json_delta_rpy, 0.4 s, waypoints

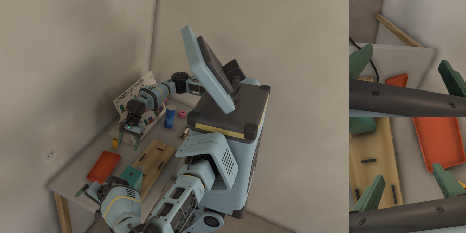R 435 29 132, -3 34 -94, 100 7 -1, 80. L 380 399 149, 55 2 -83, 83 11 55, 110. Base. Camera -65 911 1135, 24 -76 -61, -90 -40 14

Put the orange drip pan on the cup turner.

{"right": {"position": {"x": 0.0, "y": -0.5, "z": -0.2}, "rotation": {"roll": -0.2, "pitch": -0.1, "yaw": 0.6}, "grip": 0.69}, "left": {"position": {"x": 0.4, "y": -0.2, "z": -0.1}}, "base": {"forward": -0.5, "left": -0.2, "turn_left": 0.0}}
